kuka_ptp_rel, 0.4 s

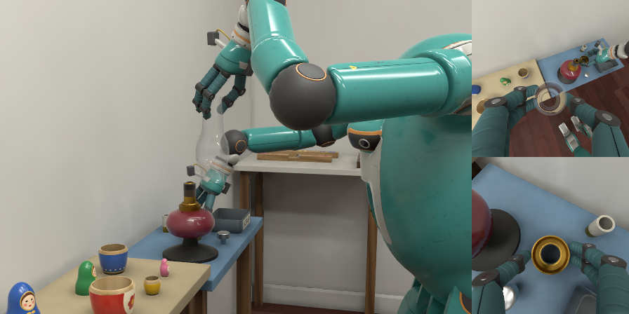R joints 47 49 -45 90 54 -61 106, 567 -218 49, 44 21 -87, 44 -90 1, 58, tips 0 -38 145, 12 37 147, -12 37 147. L joints 74 54 -30 120 -103 98 -50, 460 116 371, 45 -29 -84, -54 -84 0, 34, tips 0 26 145, 12 -24 146, -12 -26 147. Torso joints 486. Base. Camera 286 1242 441, 11 -98 -15, -99 -11 0

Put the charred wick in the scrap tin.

R: PTP_REL {A1 2.44, A2 1.86, A3 2.04, A4 6.74, A5 0.90, A6 -6.74, A7 4.72}
R: GRIP(43.9)
R: SET_thumb({thumb_x 0.0, thumb_y 9.9, thumb_z 0.1})
R: SET_index({index_x 0.0, index_y -10.3, index_z 0.0})
R: SET_middle({middle_x 0.0, middle_y -10.8, middle_z 0.1})
L: GRIP(19.6)
